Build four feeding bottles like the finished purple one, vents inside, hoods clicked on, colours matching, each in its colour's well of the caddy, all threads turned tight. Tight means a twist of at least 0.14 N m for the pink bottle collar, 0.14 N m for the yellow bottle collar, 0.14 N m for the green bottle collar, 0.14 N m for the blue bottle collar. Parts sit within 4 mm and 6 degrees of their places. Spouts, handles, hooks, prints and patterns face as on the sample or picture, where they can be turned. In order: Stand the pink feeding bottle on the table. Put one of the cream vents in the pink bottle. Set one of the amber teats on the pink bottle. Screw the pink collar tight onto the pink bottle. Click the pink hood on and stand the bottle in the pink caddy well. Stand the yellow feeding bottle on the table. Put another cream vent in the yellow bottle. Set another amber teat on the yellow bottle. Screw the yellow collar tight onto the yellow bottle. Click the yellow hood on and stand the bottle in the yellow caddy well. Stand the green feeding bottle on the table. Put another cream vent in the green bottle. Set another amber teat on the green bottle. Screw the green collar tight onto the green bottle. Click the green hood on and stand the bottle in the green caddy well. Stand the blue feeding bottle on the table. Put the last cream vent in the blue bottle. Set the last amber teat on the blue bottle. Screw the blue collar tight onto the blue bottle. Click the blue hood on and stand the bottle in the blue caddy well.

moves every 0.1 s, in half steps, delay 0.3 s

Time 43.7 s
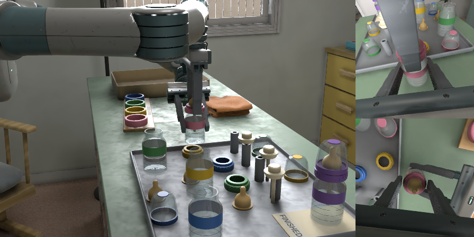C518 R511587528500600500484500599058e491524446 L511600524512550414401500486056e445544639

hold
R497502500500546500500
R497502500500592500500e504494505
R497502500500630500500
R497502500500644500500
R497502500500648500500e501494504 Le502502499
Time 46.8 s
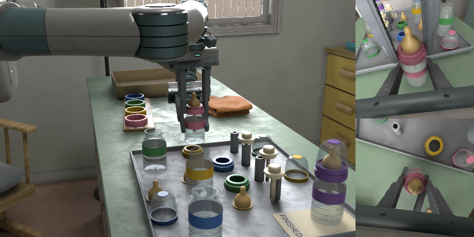C518 R511587528500600500406500466055e491523445 L511600524510550414401500488056e445545639

R498502501500504500512
hold
hold
R497500500
R497484500
R496456498500498500500e499464498
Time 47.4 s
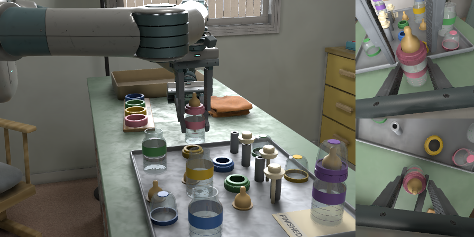C518 R511587528500600500405500467067e491523446 L512600524512550414401500486056e445544640

R490424490500496500500e498450497
R480402480500492500500e492436483
R461404462500492500500e487446467
R441428439500492500500
R425468421500492500500
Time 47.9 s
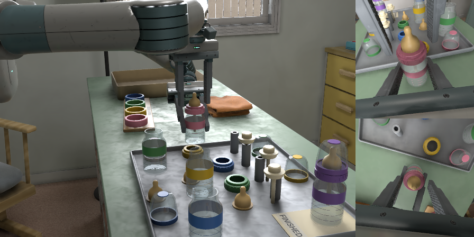C518 R510580528500600500406500467067e491520445 L512600525512550414401500486056e445544640

R418506411500490500500
R416536408498490501500
R417556410498490501500
R424574419498492501500
R434590432498492501500
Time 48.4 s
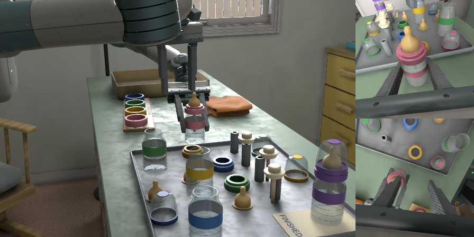C518 R498570515501600501408501461067e487514433 L511600524512550414401500486056e445544640

R449600449498492501500
R465600467498492501500e482542466
R481582482
R490552493
R496524498500498500500
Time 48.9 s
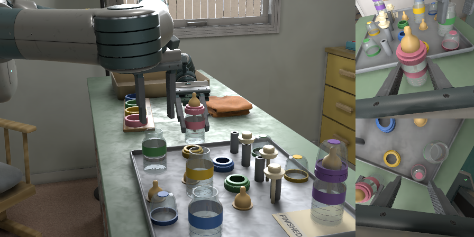C518 R485586500501600500410501455067e480522417 L511600524512550414401500486056e445544640

hold
hold
hold
R496512501
R496526501
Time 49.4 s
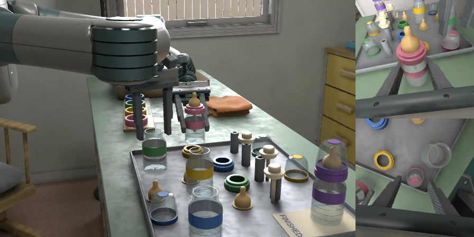C518 R484595498500600500411500454067e478527414 L511600524512550414401500486056e445544640

R496548501
R497564500
R497566500
R498556501
R498538501
